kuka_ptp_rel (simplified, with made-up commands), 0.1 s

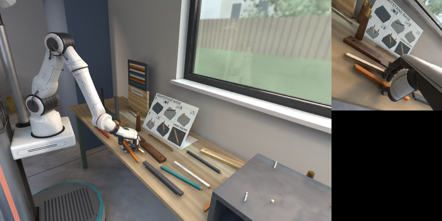R joints 44 22 137 106 35 -161, 472 -224 783, 10 0 -100, 100 -2 10, 25, tips 21 44 176, 34 90 178, 9 90 178, -14 57 94, -31 55 85. Torso joints 499. Base. Camera 108 -1155 1461, 51 77 -38, 84 -54 5

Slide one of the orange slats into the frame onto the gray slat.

PTP_REL {A1 0.04, A2 0.01, A3 0.03, A4 0.02, A5 0.03, A6 -0.08}
GRIP(26.7)
